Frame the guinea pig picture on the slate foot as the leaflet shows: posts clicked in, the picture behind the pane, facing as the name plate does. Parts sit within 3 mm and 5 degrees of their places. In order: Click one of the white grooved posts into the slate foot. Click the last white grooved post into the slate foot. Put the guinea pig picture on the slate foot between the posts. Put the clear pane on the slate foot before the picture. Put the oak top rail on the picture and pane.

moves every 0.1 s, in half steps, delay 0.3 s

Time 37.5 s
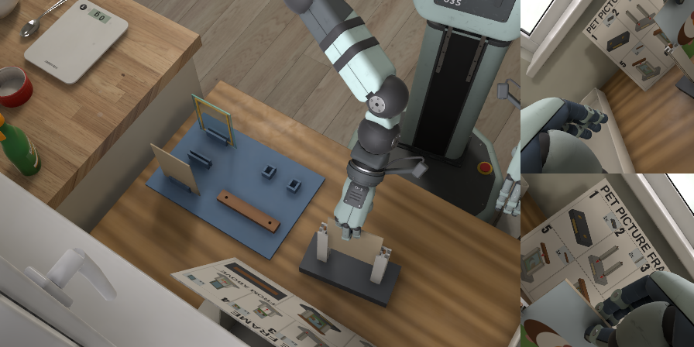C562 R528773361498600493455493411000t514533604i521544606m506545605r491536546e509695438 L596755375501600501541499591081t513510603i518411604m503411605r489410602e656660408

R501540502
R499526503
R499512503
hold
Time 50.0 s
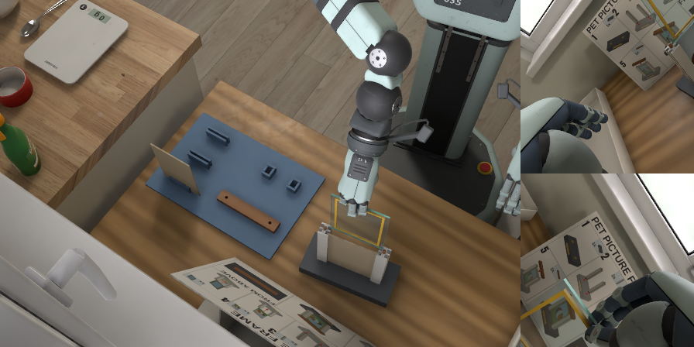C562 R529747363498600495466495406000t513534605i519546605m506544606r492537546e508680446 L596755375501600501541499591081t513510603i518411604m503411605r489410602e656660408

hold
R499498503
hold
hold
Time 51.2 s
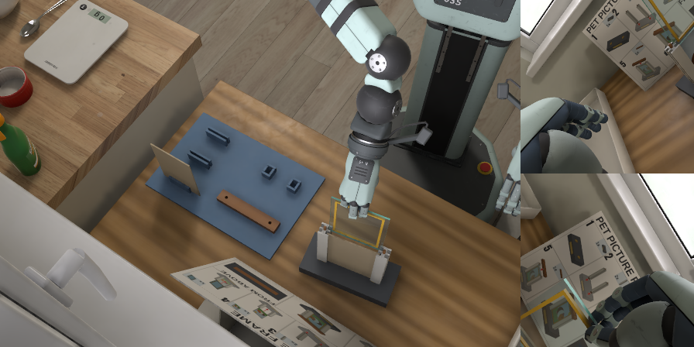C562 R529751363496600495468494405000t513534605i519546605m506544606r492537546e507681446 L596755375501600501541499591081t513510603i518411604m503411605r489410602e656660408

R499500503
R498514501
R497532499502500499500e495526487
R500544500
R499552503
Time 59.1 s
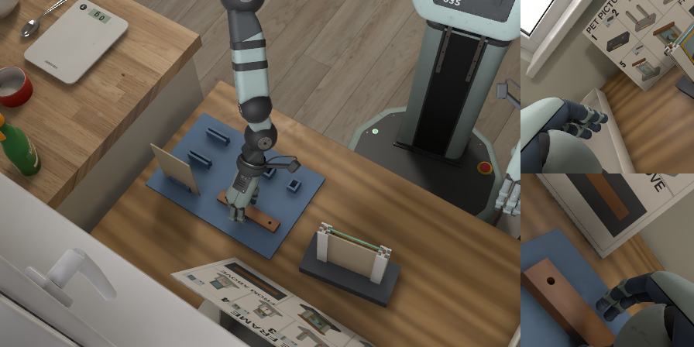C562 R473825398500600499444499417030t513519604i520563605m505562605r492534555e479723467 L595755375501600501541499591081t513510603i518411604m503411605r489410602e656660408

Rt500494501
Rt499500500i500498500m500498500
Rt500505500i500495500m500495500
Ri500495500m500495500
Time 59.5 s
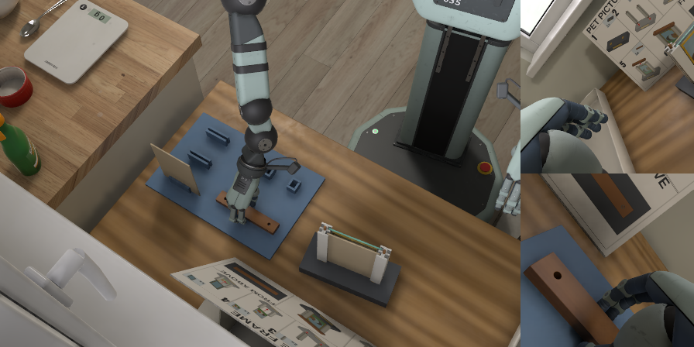C562 R473825398500600499444499417034t513516605i520563605m505563605r492534556e479724467 L596755375501600501541499591081t513510603i518411604m503411605r489410602e656660408

Rt500505500i500495500m500494500
Rt500505500i500495500m500494500
Rt500501500i500497500m500499500
Rt500507498i500497499m500498498
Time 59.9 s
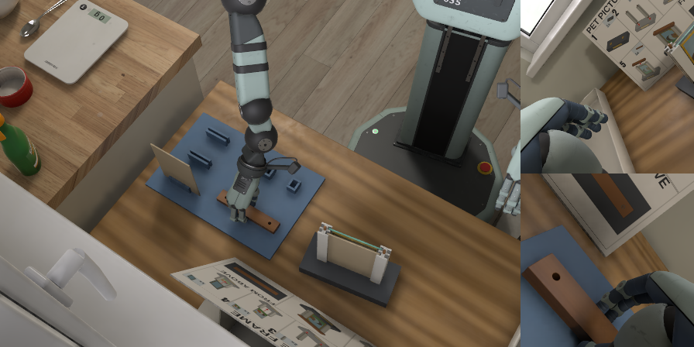C562 R473825398500600499444499417026t513519605i520558606m505558606r492534556e479724467 L596755375501600501541499591081t513510603i518411604m503411605r489410602e656660408

Rt501514496i499495498m500495497r500500498
R503496501t501519495i499493498m500492497
R506472499i499492498r500500497
R511442496
R522418487m499491497r500500498
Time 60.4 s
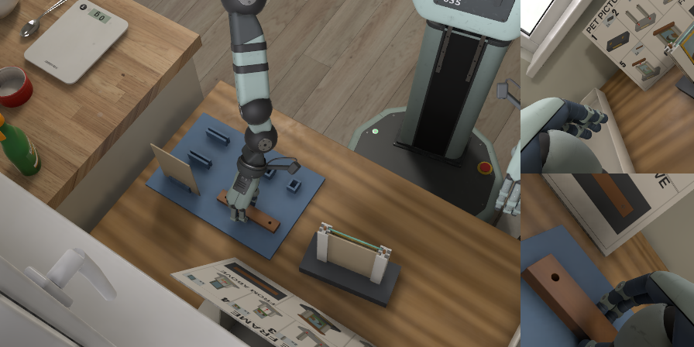C562 R473825398500600499445499417023t513521604i520557605m505557605r492534554e479724467 L596755375501600501541499591081t513510603i518411604m503411605r489410602e656660408

R534406480500498500500r500500498
R540400477500496500500e502450496
R541400476t502517495r500500498e506454494
R541400476502498499500
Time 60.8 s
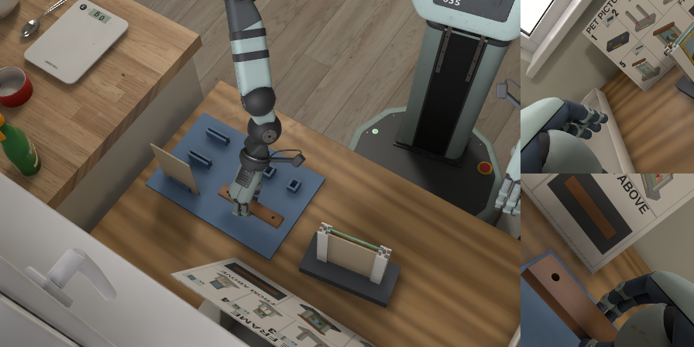C562 R478809395500600499445499416023t513521604i520557605m505557605r492534551e478714469 L595755375501600501541499591081t513510603i518411604m503411605r489410602e656660408

R543400475502496499500r500501498
R545402474
R551406472500498500500
R560414465500496500500r500501498
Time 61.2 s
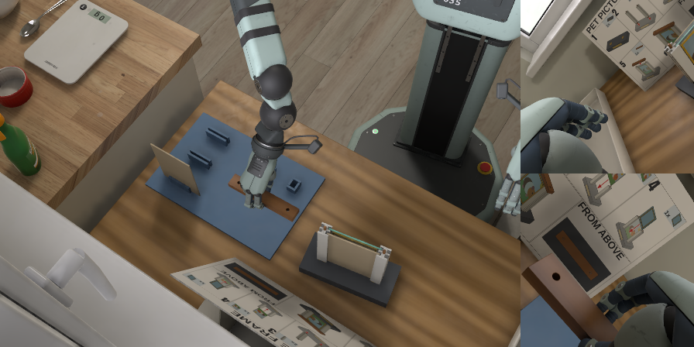C562 R486787390500600499448499415023t513521604i520557605m505557605r492534549e480702468 L595755375501600501541499591081t513510603i518411604m503411605r489410602e656660408

R568426458503494501500
R576446451503494501500e548474444
R586466445500494500500e553488436
R590484445500494500500e560496432
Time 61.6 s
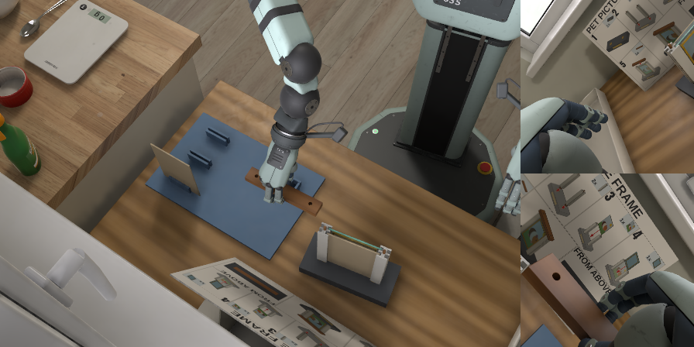C562 R499769382500600499450499413023t513521604i520557605m505557605r491535547e488691461 L596755375501600501541499591081t513510603i518411604m503411605r489410602e656660408

R590494445500492500500
R589502446500492500500
R580510451500494500500
R549528469
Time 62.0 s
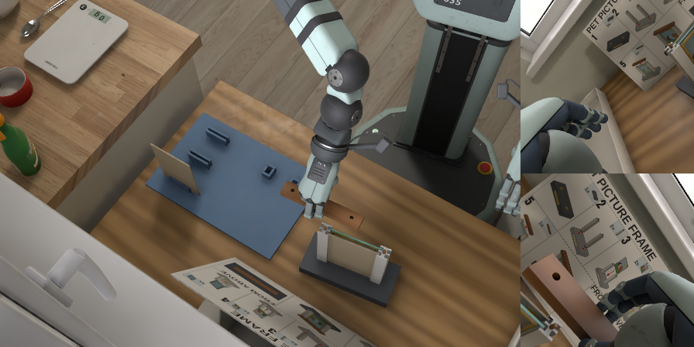C562 R518764369500600500455500411023t513521604i520557605m505557605r491536547e500689447 L596755375501600501541499591081t513510603i518411604m503411605r489410602e656660408

R516542491
R499530503
R496510505
hold
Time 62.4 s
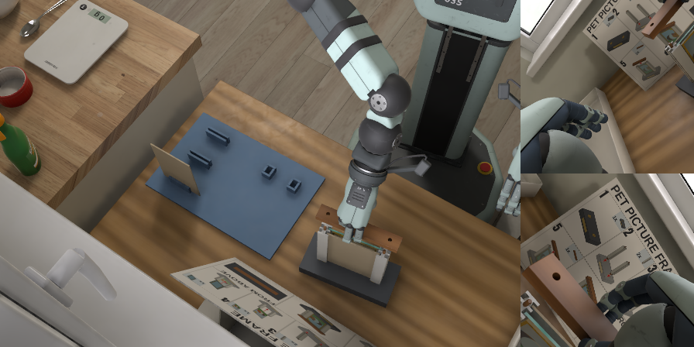C562 R530770361500600500457500410023t513521604i520557605m505557605r491536547e510693438 L596755375501600501541499591081t513510603i518411604m503411605r489410602e656660408

hold
hold
R501498502
R499506503500498500500
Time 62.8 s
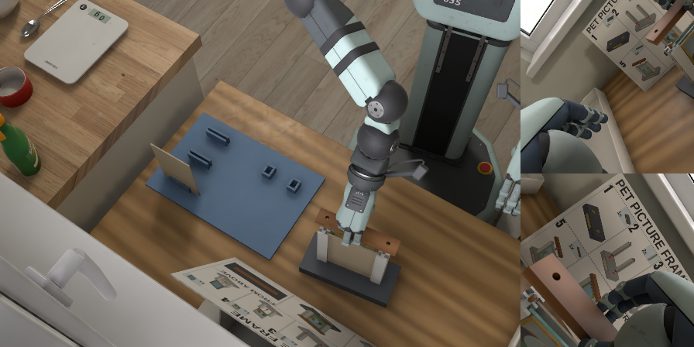C562 R529772362500600500457500410023t513521604i520557605m505557605r491536547e510694438 L596755375501600501542499591081t513510603i518411604m503411605r489410602e656660408

R498520504498496501500
R496528505
R496528505497498499500
R496520505499498498500
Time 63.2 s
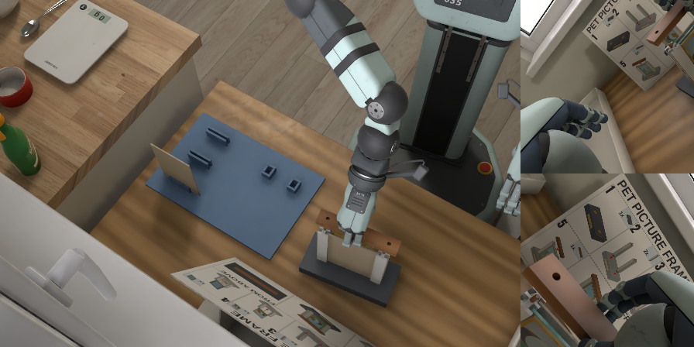C562 R529774362500600500459500409023t513521604i520557605m505557605r491536547e509695438 L596755375501600501541499591081t513510603i518411604m503411605r489410602e656660408

hold
hold
hold
R501498502
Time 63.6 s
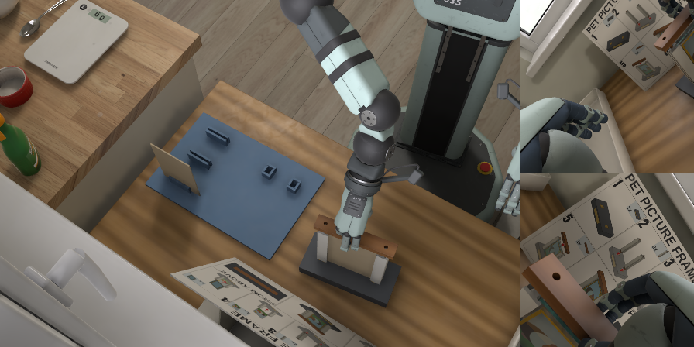C562 R529778362500600499460499408023t513521604i520557605m505557605r491536547e508697437 L596755375501600501541499591081t513510603i518411604m503411605r489410602e656660408

hold
R499504503
R499510503
R499512503
R499512503
R499512503
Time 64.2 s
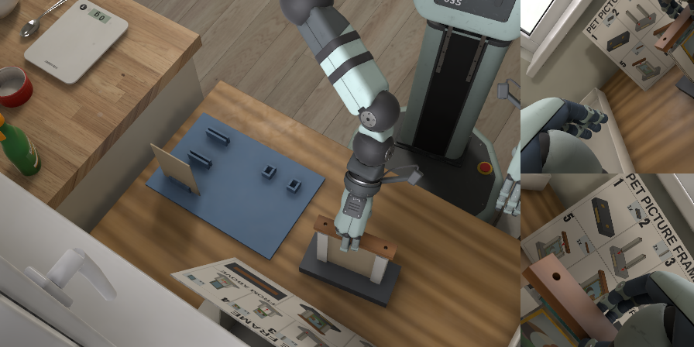C562 R528780362500600499460499408023t513521604i520557605m505557605r491536547e508698437 L596755375501600501541499591081t513510603i518411604m503411605r489410602e656660408

R501510502
R501506502t500517495i499491497m500492497r500501500
hold
hold
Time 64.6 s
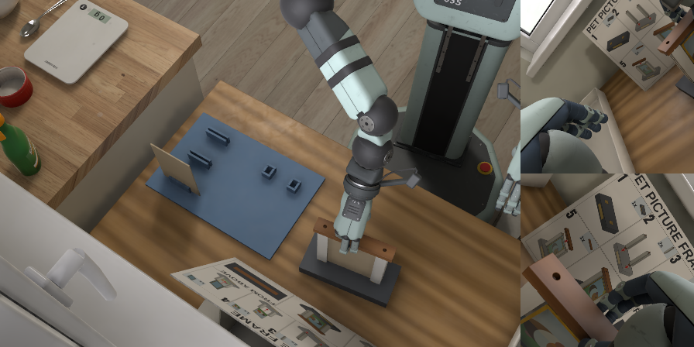C562 R529782362501600499460499408023t513521604i520557605m505557605r491536547e508699437 L596755375501600501541499591081t513510603i518411604m503411605r489410602e656660408

Rt500509498i499496499m500496499
R499498503t501500500i500500501m499500500r500499500
R499500503t500499500i500501500m500501500
hold
Rt500499500i500501500m500501500
R500492504i500501500m500501500
R500472504t500496500i500505500m500505500e497496502
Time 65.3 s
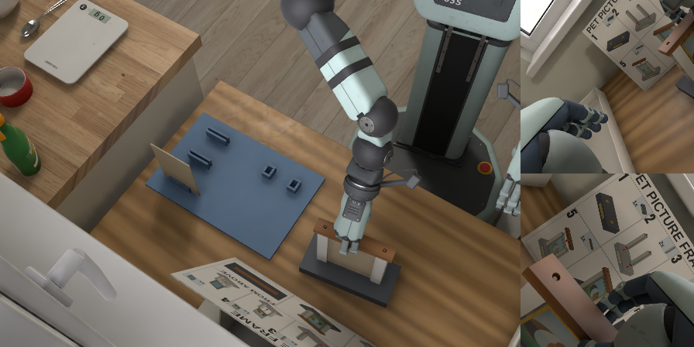C562 R529783362501600499460499408026t513519605i520558605m505558605r491536547e508700437 L596755375501600501541499591081t513510603i518411604m503411605r489410602e656660408

R502450503t500493500i500508500m500508500r500499504e496480509
R504436511t500490500i500511500m500511500r500499506
R510430522t500489500i500511500m500511500r500499506
R514428531t500491500i500509500m500510500r500499505
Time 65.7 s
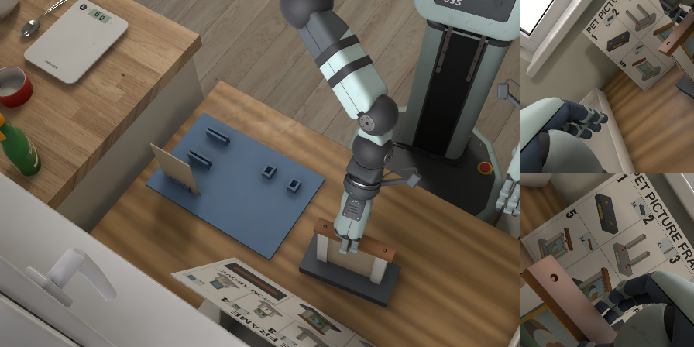C562 R529779362500600499460499408032t513517605i520561605m505561605r491535547e508697438 L596755375501600501541499591081t513510603i518411604m503411605r489410602e656660408

R514428536t500494500
R515438533
R512452528i500501500
R506472518
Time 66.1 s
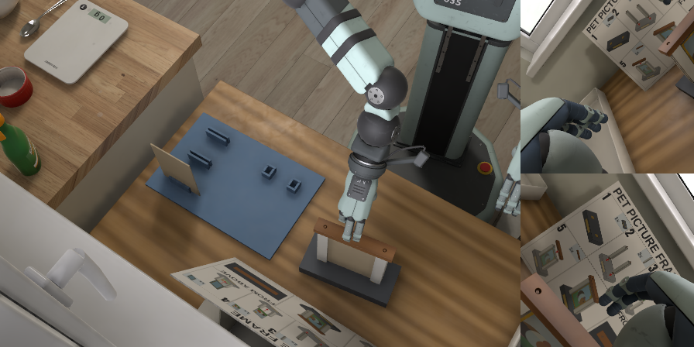C562 R531764367500600499460499408056t513505605i520574605m505574605r492534554e507687443 L596755375501600501542499591081t513510603i518411604m503411605r489410602e656660408

hold
hold
hold
hold
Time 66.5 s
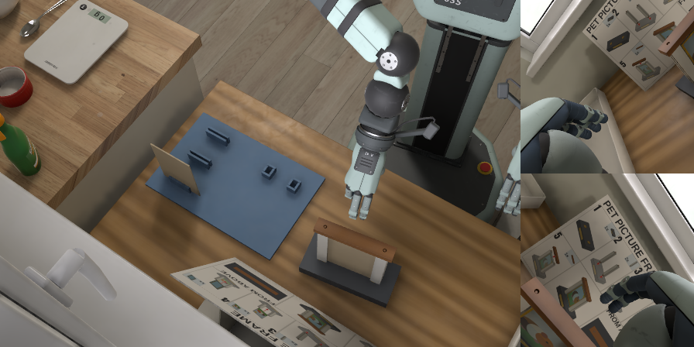C562 R533755371500600499460499408060t513503605i520575605m505576605r492533555e507682445 L596755375501600501541499591081t513510603i518411604m503411605r489410602e656660408

hold
hold
R500500504
hold
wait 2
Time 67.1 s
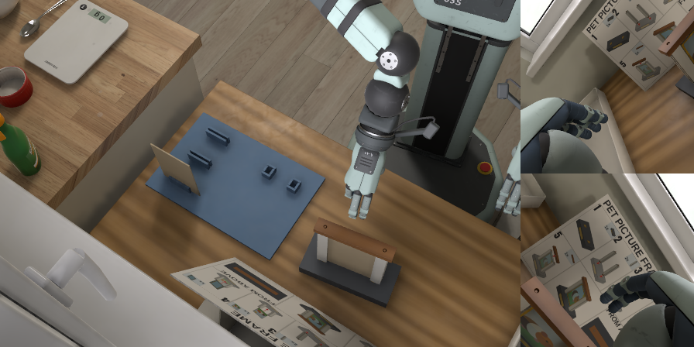C562 R533755371500600499460499408060t513503605i520575605m505576605r492533555e507682446 L596755375501600501541499591081t513510603i518411604m503411605r489410602e656660408

hold
hold
hold
hold
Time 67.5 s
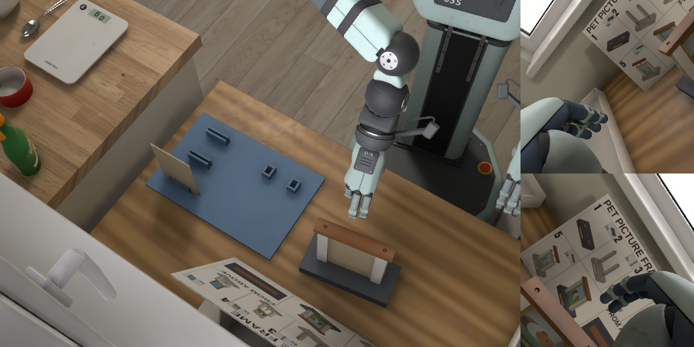C562 R533755371500600499460499408060t513503605i520575605m505576605r492533555e507682446 L596755375501600501541499591081t513510603i518411604m503411605r489410602e656660408

hold
hold
hold
hold
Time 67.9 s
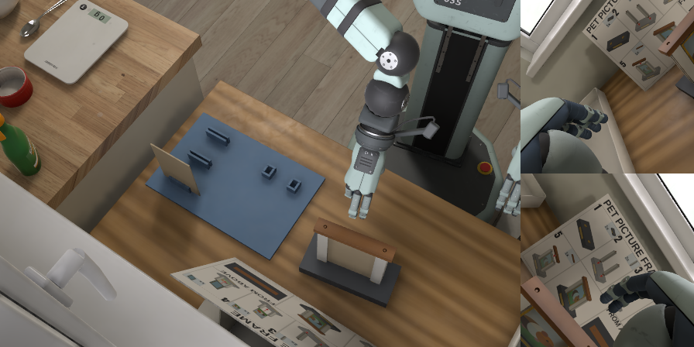C562 R533755371500600499460499408060t513503605i520575605m505576605r492533555e507682446 L596755375501600501541499591081t513510603i518411604m503411605r489410602e656660408

done
